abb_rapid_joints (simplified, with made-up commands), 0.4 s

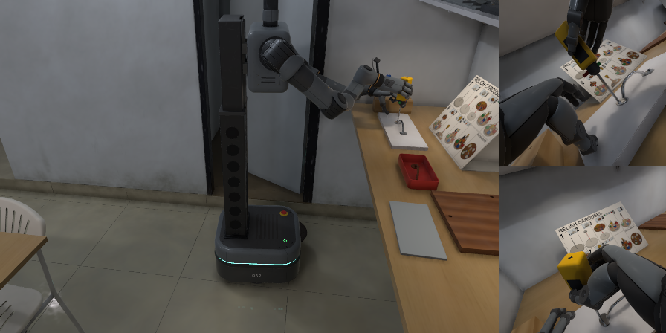R joints 48 8 -61 76 -21 -71 146, 682 92 181, 68 52 -52, 64 -76 8, 36, tips 21 20 123, 26 72 125, 6 72 125, -15 71 121. L joints 22 43 -39 72 -15 16 64, 688 179 59, 53 -37 -77, -63 43 -64, 71, tips 17 -1 121, 27 -89 125, 6 -89 125, -13 -40 66. Torso joints 679. Base. Camera 48 -1632 702, -5 88 -48, 100 5 -1
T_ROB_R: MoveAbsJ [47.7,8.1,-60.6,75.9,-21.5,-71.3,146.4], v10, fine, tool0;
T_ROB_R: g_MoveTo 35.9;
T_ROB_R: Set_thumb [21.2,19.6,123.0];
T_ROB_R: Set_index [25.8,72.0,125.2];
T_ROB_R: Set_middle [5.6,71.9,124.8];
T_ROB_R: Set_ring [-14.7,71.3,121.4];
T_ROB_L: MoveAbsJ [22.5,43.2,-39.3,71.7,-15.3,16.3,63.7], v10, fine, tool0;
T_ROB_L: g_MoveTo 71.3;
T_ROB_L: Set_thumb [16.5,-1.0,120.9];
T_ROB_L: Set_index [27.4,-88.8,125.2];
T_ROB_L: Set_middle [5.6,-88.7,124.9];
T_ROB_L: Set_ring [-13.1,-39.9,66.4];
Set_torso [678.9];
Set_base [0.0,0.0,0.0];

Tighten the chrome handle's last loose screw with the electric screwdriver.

T_ROB_R: MoveAbsJ [47.6,9.6,-60.3,77.6,-20.1,-69.6,144.1], v20, fine, tool0;
T_ROB_R: g_MoveTo 20.6;
T_ROB_R: Set_thumb [23.6,47.7,115.9];
T_ROB_R: Set_index [24.8,53.8,120.1];
T_ROB_R: Set_middle [5.6,62.4,121.7];
T_ROB_R: Set_ring [-14.7,63.5,119.7];
T_ROB_L: MoveAbsJ [22.2,42.6,-39.1,71.0,-15.2,16.7,63.1], v20, fine, tool0;
T_ROB_L: g_MoveTo 79.9;
T_ROB_L: Set_thumb [15.6,8.2,119.5];
T_ROB_L: Set_index [27.0,-89.1,125.2];
T_ROB_L: Set_middle [5.6,-88.8,124.9];
T_ROB_L: Set_ring [-13.3,-39.9,65.6];
